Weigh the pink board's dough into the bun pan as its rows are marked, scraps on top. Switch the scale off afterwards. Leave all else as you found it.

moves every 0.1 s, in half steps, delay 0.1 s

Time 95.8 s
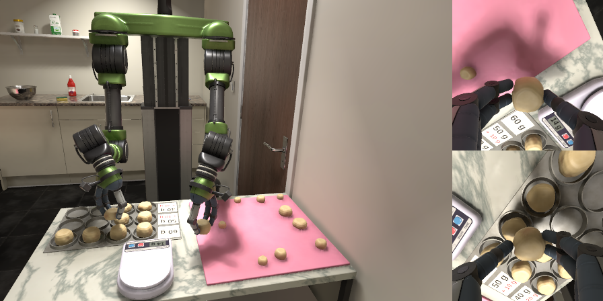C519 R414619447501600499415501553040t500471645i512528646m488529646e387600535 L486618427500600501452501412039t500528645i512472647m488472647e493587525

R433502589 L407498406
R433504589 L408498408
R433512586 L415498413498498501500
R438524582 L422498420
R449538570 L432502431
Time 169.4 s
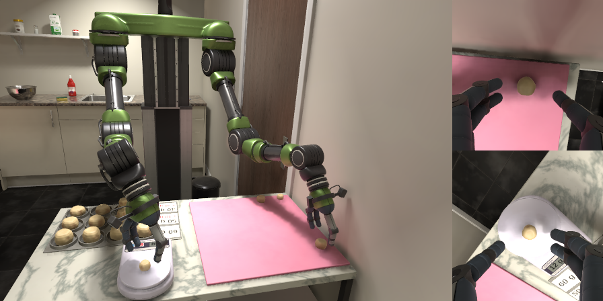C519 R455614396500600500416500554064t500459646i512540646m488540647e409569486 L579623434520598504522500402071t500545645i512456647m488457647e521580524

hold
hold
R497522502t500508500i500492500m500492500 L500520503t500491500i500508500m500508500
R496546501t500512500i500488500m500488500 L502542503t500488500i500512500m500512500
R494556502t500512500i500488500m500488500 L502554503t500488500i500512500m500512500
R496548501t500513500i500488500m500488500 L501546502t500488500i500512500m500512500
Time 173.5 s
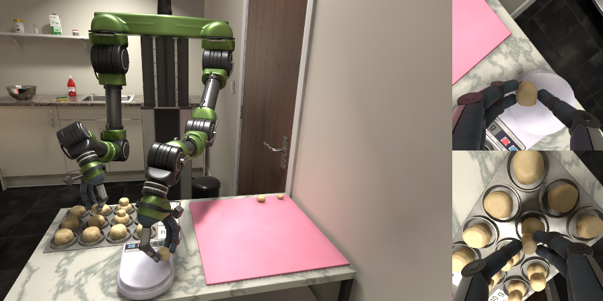C519 R398620455500600499415501553016t500484646i512517647m488517647e384601543 L463618398518598489447500415026t500522645i512479646m488479647e479568505

R497536507 L449532487
R501524504 L479530495
R502512503 L497520502
hold
hold
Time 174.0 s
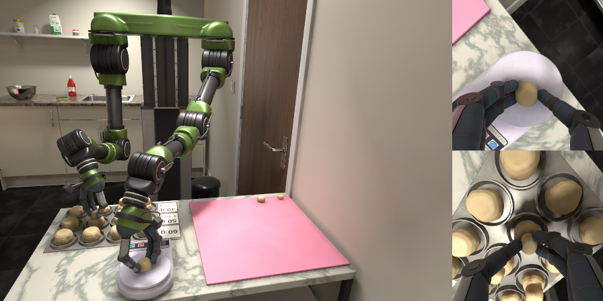C519 R397627456500600500415500553016t500484646i512517647m488517647e384601547 L454623395518598489447500415026t500522645i512479646m488479647e474560501

hold
hold
L501498502
hold
R504498502
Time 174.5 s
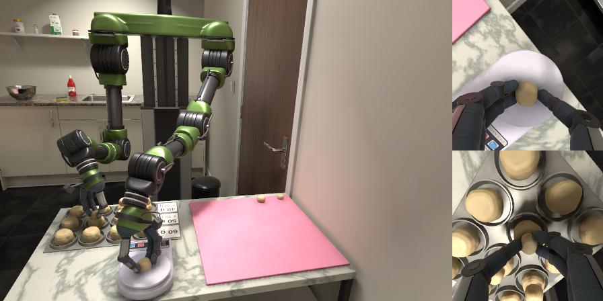C519 R397627456500600500415500553016t500484646i512517647m488517647e384601547 L454624395517598489447500415026t500522645i512479646m488479647e474561501

hold
hold
hold
R501496502
Rt500494500i500506500m500505500 L502496503t500505500i500495500m500495500
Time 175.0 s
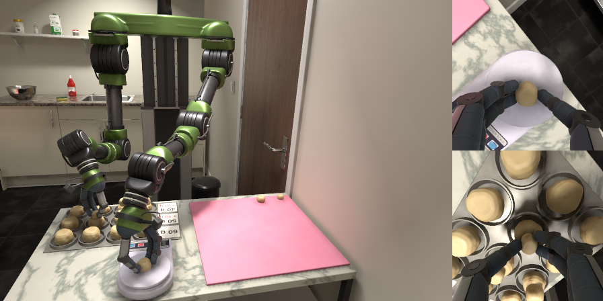C519 R398627456500600500415500553016t500484646i512517647m488517647e384601547 L454624395517598489447500415026t500522645i512479646m488479647e474560501

R501494502t500481501i500518501m500517501 L502494503t500515501i500485501m500485501
R501492502t500473500i500526500m500525500 L502490503t500522500i500478500m500479500
R501482502t500477499i500522499m500522499 L505470507t500519500i500481500m500482500
R503468500t500486499m500514499 L509452513m500489499
R511454492i500506499 L523448530
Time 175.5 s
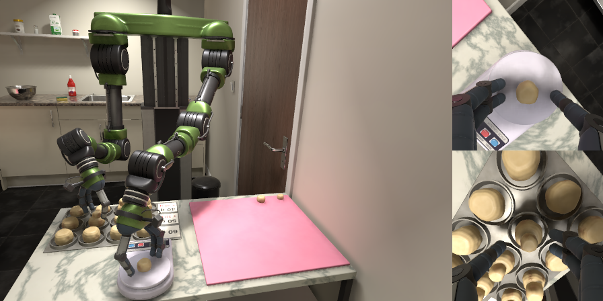C519 R398625456500600500415500553065t500458646i512540647m488541647e384601546 L454621396517598489447500415067t500543646i512459647m488459647e474561501

R522444482m500502500 L540460553501500502500
R537448466 L558476576502498503500
R549456456 L572488592503496505500
R555470447 L580494603503494505500
R560478443 L584498610505494507500
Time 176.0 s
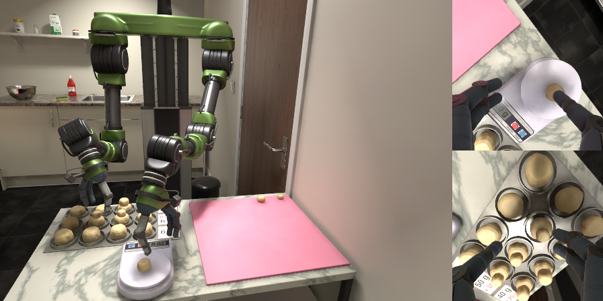C519 R404615450500600500415500553072t500455645i512544646m488544647e385600537 L464614408516598489448499415072t500545646i512456647m488456647e479574511

R561486440 L586498613505494507500
R561488440 L589500613505494507500
R561492440 L589500613505492507500
R561496440 L589500613505492507500
R561498440 L588500614506494505500
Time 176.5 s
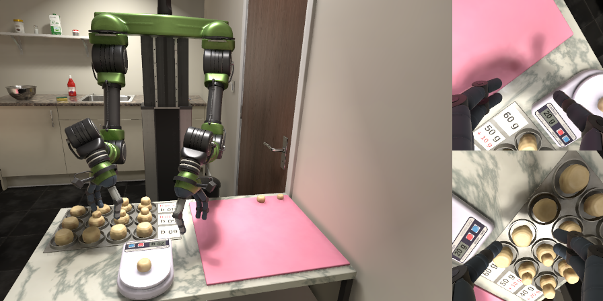C519 R416613437500600500415500553072t500455645i512544646m488544647e388597523 L482614431511599492452499413072t500545646i512456647m488456647e488589530

R561498440 L588500614506494505500
R561498440 L586500613505494507500
R561498440 L588500612505494507500
R561498440 L589500613505492507500
R561498440 L589498613505492507500
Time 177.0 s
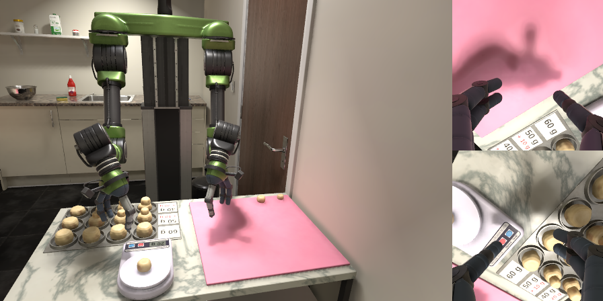C519 R429613424500600500415500553072t500455645i512544646m488544647e394592511 L501614454507600495456499410072t500545646i512456647m488456647e495597548

R560498439 L586498613505494507500
R560498439 L586498613505494507500
R561498440 L586500613505494507500
R559498441 L586500613506494505500
R557496443 L586502613505496504500
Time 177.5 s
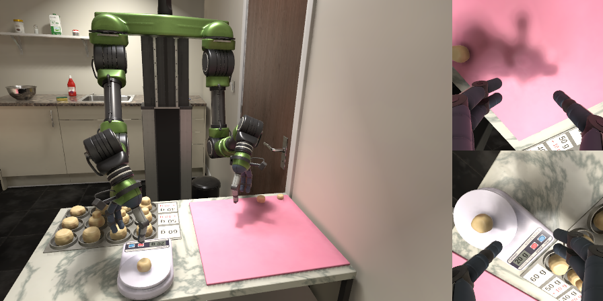C519 R441613410500600500415500553072t500455645i512544646m488544647e401584499 L520614478502600498460499408072t500545646i512456647m488456647e497601564

R556496444 L584506612504496502500
R551498447 L581516609
R544502455 L574526599
R535506463 L556540576
R526508474 L536548551
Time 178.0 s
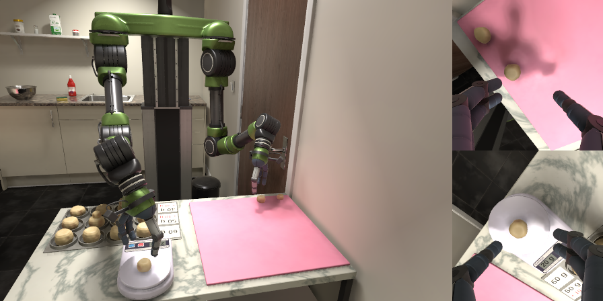C519 R452613399500600500415500553072t500455645i512544646m488544647e407573489 L537617500500600499462499408072t500545646i512456647m488456647e494601574

R514506485 L517538525
R505502494
hold
hold
hold
hold
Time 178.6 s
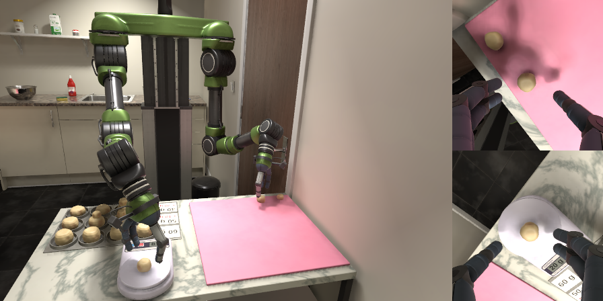C519 R455614396500600500415500553072t500455645i512544646m488544647e410569485 L541623504500600500462500408072t500545646i512456647m488456647e491602577

hold
R497498502
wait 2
R494522499500502500500t500508500i500491500m500492500 L501522502t500492500i500508500m500508500
R492546499t500512500i500488500m500488500 L503544500t500488500i500512500m500512500
R492556499t500512500i500488500m500488500 L501556502t500488500i500512500m500512500
R494548499t500512500i500488500m500488500 L500548500t500488500i500512500m500512500
R497528500t500512500i500488500m500488500 L498530501t500488500i500512500m500512500
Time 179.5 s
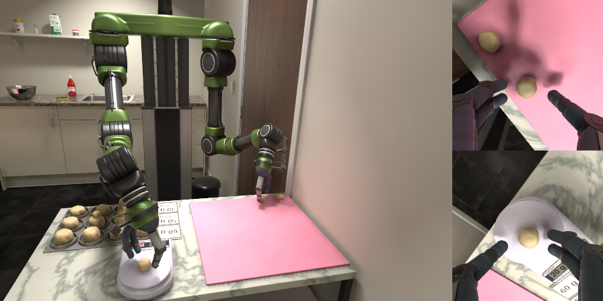C519 R454620395500600500416500554052t500465646i512534647m488535647e409569486 L541629504500600500462500407053t500536646i512465647m488466647e490602578

Rt500512500i500488500m500488500 Lt500488500i500512500m500512500
R500502503t500505500i500496500m500495500 Lt500497500i500501500m500501500
Ri500499500 Lt500498500i500502500m500502500
Rt500502500i500499500m500499500 Lt500498499i500502499m500502499
hold
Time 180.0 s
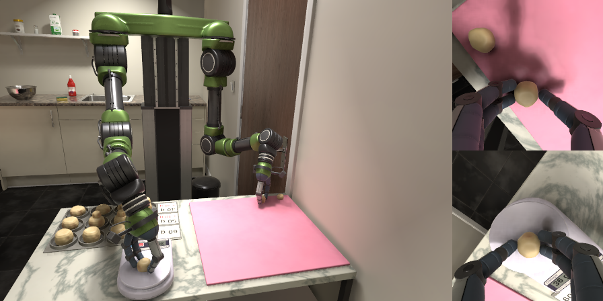C519 R454624395500600500416500554029t500476646i512523647m488523647e409569486 L541633504500600500462500408032t500524646i512475647m488476647e489601579

hold
Rm500498500 Lt500499500i500501500
R496492505i500498500 L498486501
R495480506 L498462501m500501500
R487472516t500502499m500498499 L485438486
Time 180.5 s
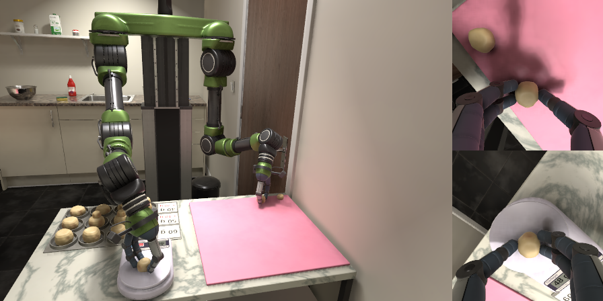C519 R454624395500600500416500554027t500478646i512522647m488522647e409570486 L541633504500600500462500408027t500523645i512478646m488478646e489601579

R476470532 L465424461
R461476549 L443430433500502500500
R452486563 L428448411
R445492571 L417468399501504502500
R442496577 L414482394
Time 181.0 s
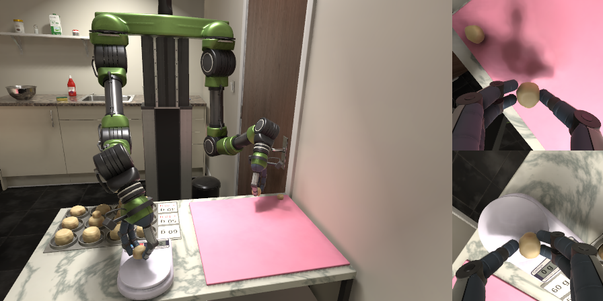C519 R449619402500600499416500554025t500479645i512521647m488522646e405577492 L534620494501600500461500408027t500523645i512478646m488478646e494601573

R439498580 L413490393498504501500
R438498582 L413496393
R438498582 L413498393
R438498582 L413498393498504501500
R438500582 L414498392
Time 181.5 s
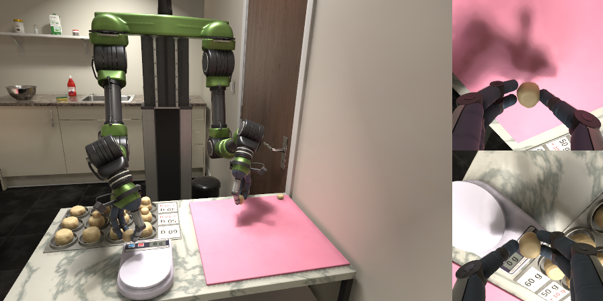C519 R437619418500600499416501554025t500479645i512521647m488522646e398589507 L516618472500600501459501409027t500523645i512478646m488478646e497600561

R438500582 L414498392498504501500
R438500582 L413498393
R438500582 L413498393497504500500
R438498582 L413498393
R438498582 L413498393498504501500
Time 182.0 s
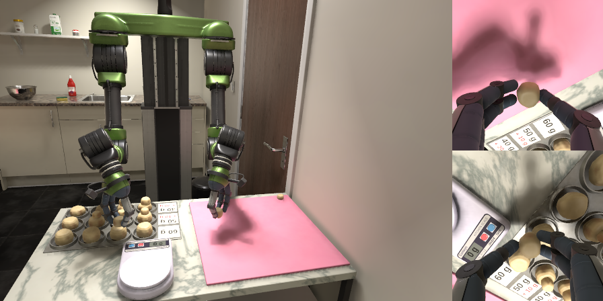C519 R424619436500600499416501554025t500479645i512521647m488522646e391597523 L497618449500600501457501410027t500523645i512478646m488478646e496596543

R438498582 L414498392
R438500582 L414498392498502501500
R439500584 L415498393497504500500
R439498584 L415498393
R439498584 L417496395
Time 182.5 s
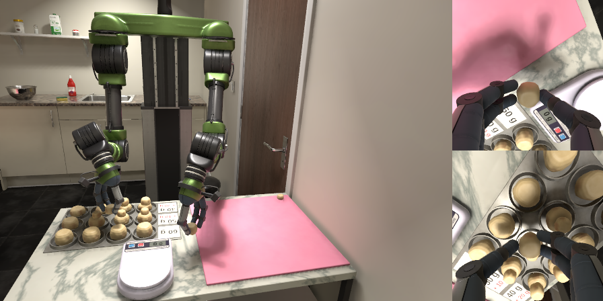C519 R411619453500600499416501554025t500479645i512521647m488522646e386601540 L478618426500600501455501411027t500523645i512478646m488478646e490586524

R440500581 L419496398
R440504581 L425498406
R443510579 L434500417
R454520567 L444504427
R469536546 L455508439
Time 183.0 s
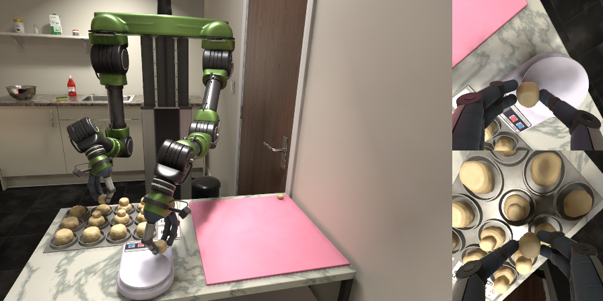C519 R398619470500600499416501554025t500479645i512521647m488522646e384601558 L461618405500600501454501411027t500523645i512478646m488478646e482569506

R484542526 L469518456
R494540512 L483530475
R498528504 L494532492
hold
hold
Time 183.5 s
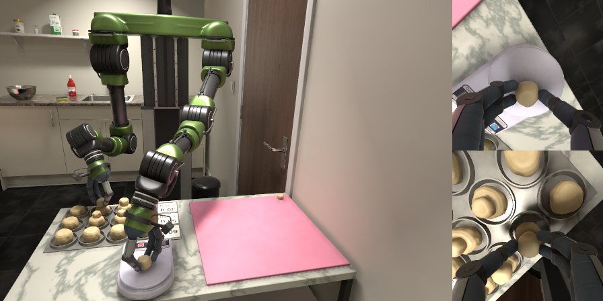C519 R394627476500600500416500554025t500479645i512521647m488522646e385600566 L454623395500600500454500411027t500523645i512478646m488478646e477553495

R502500503
hold
hold
hold
hold
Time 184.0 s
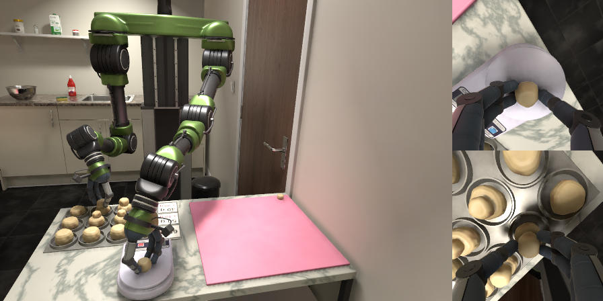C519 R394628476500600500416500554025t500479645i512521647m488522646e385600567 L454624395500600500454500411027t500523645i512478646m488478646e477553495

R504498502 L503498505
hold
hold
L502498503
hold
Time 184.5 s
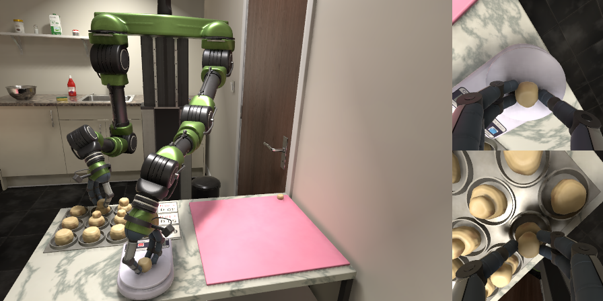C519 R395628476500600500416500554025t500479645i512521647m488522646e385600567 L454624395500600500454500411027t500523645i512478646m488478646e477554496

L502498503
hold
Rt500499500i500501500m500501500 Lt500501500i500499500m500499500
R501498502t500490501i500510501m500509501 Lt500508501i500492501m500492501
R501496502t500480500i500520500m500519500 L501496504t500516500i500484500m500485500
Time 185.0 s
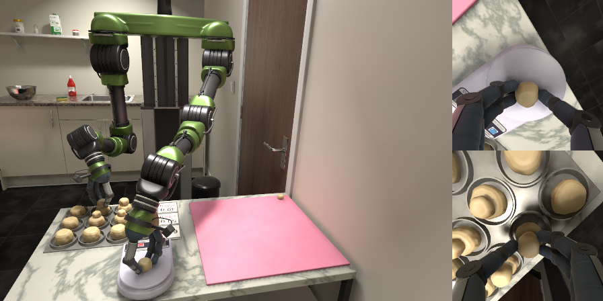C519 R395628476500600500416500554026t500479645i512521647m488522646e385600567 L454624395500600500454500411028t500523645i512478646m488478646e477554496

R501494502t500478500i500521500m500521500 L501494504t500517500i500483500m500484500
R501486502 L503480505
R501476502 L505458507
R505460497 L514448517
R514446488m500501500 L527454532
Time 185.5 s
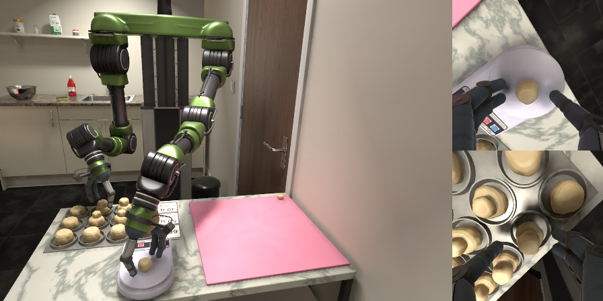C519 R395626476500600500416500554070t500456646i512543647m488543647e385601566 L455621396500600500454500411062t500540646i512461647m488461647e478555496

R525442473 L543468551499500498500m500499500
R536448458 L558482565499500496500
R546458443 L568490577497500492500
R551470437 L576496588496500491500
R553480433 L583498598495500489500
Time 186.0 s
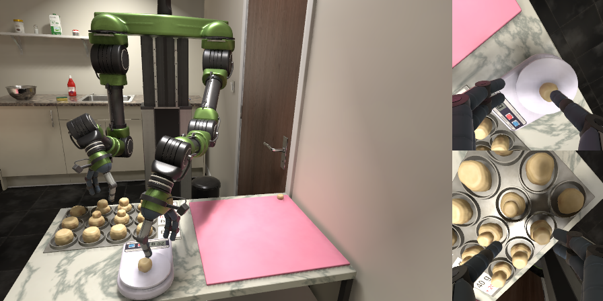C519 R400616469500600500416500554072t500455646i512544647m488544647e384602554 L464615405502600498454500411064t500541645i512460646m488460647e482570507

R556486434 L591498605496500488500
R556492434 L592498607496500488500
R556494434 L595498607496500488500
R555496432 L593500608496500488500
R554498430 L593500608495500489500
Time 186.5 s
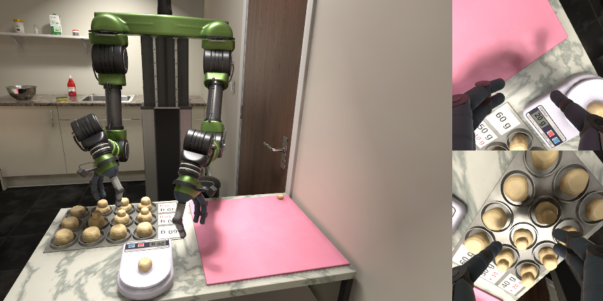C519 R411613454500600500416500554072t500455646i512544647m488544647e386600538 L482615426510599494454499411064t500541645i512460646m488460647e489587526

R554498430 L595500607494500487500
R555498432 L595500607495500486500
R555498432 L592500607495500486500
R555498432 L592500607496500488500
R555498432 L592500607496500488500
